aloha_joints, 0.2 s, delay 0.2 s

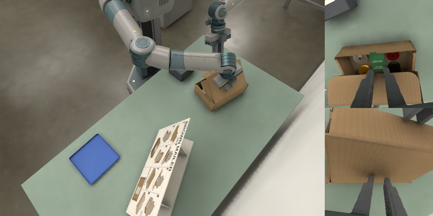R joints 90 9 -95 66 104 -69 53, 715 74 134, -1 34 -94, -1 94 34, 22. L joints 109 33 -115 127 68 -66 102, 574 110 162, 41 -9 -91, -1 99 -11, 22. Torso joints 691. Base. Camera 1050 -484 1000, -42 21 -88, 52 85 -5
[1.900, 0.580, -2.000, 2.219, 1.184, -1.152, 1.777, 0.17, 1.573, 0.162, -1.656, 1.145, 1.816, -1.207, 0.925, 0.17, 0.691, 0.000, 0.000, 0.000]

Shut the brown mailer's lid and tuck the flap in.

[1.797, 0.568, -2.033, 2.196, 1.060, -1.138, 1.814, 0.17, 1.559, 0.174, -1.664, 1.186, 1.797, -1.186, 0.953, 0.17, 0.691, 0.000, 0.000, 0.000]
